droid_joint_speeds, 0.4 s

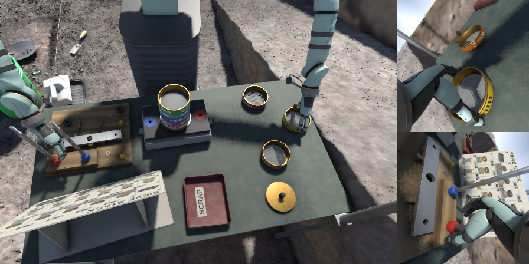R joints 78 65 -118 80 50 4 17, 557 -353 797, 28 -22 -93, 60 80 0, 55, tips 13 6 104, 17 74 105, 4 73 105. L joints 38 84 -86 78 39 4 58, 410 547 744, 0 0 -100, -100 3 0, 81, tips 13 18 99, 18 -97 100, 3 -96 101. Torso joints 269. Base. Camera 900 89 1587, -46 6 -89, 4 100 4

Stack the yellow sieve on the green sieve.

[0.00, 0.00, 0.00, 0.00, 0.00, 0.00, 0.00, 0.32, 0.000, 0.000, 0.000, 0.000, 0.000, 0.000, 0.000, 0.000, 0.000, 0.04, 0.08, -0.01, 0.11, 0.02, -0.05, 0.02, 0.00, -0.001, -0.005, 0.003, 0.000, 0.002, 0.001, 0.000, 0.000, 0.000, 0.000, 0.000, 0.000, 0.000]
